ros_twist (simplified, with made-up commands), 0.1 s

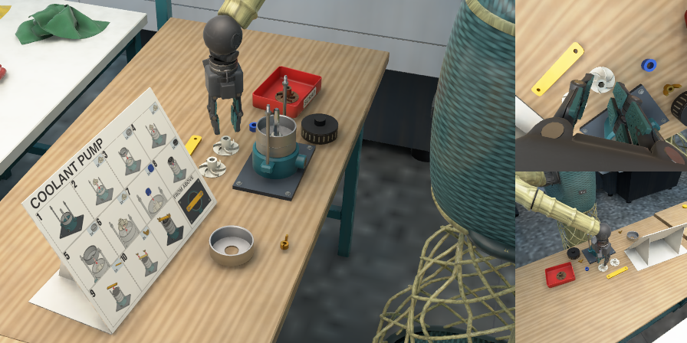R 683 -102 80, 0 -1 -100, -85 -53 0, 36. Camera 122 1357 1131, 25 -75 -61, -95 -31 0

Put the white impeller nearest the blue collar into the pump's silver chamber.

twist: {linear: {x: -0.005, y: 0.002, z: -0.032}, angular: {x: 0.00, y: 0.00, z: -0.17}}
gripper: {position: 0.036}
